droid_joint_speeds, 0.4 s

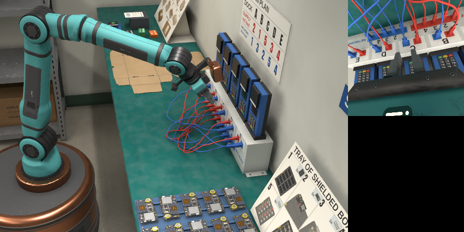R joints 26 5 97 22 45 -37, 779 -278 179, 61 1 -79, -1 100 0, 25. Base. Camera 305 -1656 1098, 19 80 -57, 98 -21 3

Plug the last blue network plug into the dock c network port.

[-0.06, 0.14, -0.59, -0.48, 1.03, 0.37, 0.27, 0.000, 0.000, 0.000]
